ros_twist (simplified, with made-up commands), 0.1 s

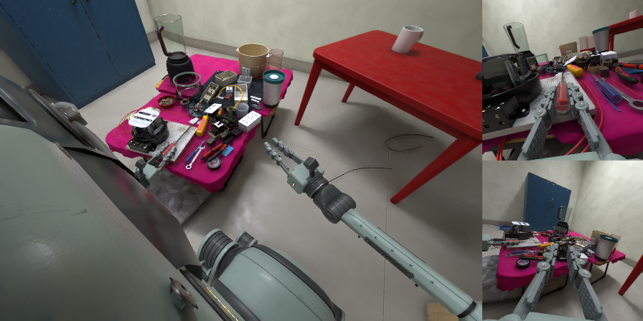R 498 224 176, 29 96 0, 96 -29 0, 20. L 343 602 28, 96 29 -3, 29 -96 0, 20. Camera 127 48 604, 48 39 -78, 63 -78 0

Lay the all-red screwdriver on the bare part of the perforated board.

right_twist: {linear: {x: 0.000, y: 0.000, z: 0.000}, angular: {x: 0.00, y: 0.00, z: 0.00}}
right_gripper: {position: 0.020}
left_twist: {linear: {x: 0.003, y: 0.003, z: -0.005}, angular: {x: 0.00, y: 0.00, z: 0.00}}
left_gripper: {position: 0.041}
